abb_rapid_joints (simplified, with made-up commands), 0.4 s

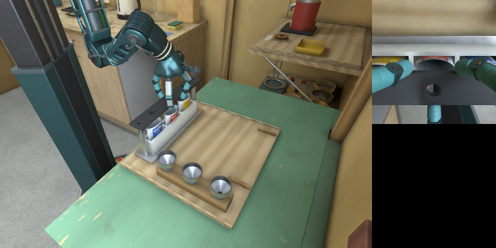R joints 43 0 124 39 -105 126, 345 -153 159, 1 0 -100, -88 -47 0, 62, tips 0 -37 151, 32 18 152, -38 22 153. Torso joints 776. Base. Camera 415 -757 560, -4 76 -64, 100 2 -3
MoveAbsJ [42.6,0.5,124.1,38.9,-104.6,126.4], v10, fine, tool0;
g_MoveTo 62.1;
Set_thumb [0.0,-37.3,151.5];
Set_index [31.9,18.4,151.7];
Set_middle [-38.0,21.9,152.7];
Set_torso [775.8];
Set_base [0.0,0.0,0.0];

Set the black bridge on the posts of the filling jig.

MoveAbsJ [42.6,-0.4,122.2,38.4,-102.3,124.4], v40, fine, tool0;
g_MoveTo 47.0;
Set_thumb [0.0,-35.3,151.2];
Set_index [29.1,17.0,151.2];
Set_middle [-28.0,15.9,150.6];
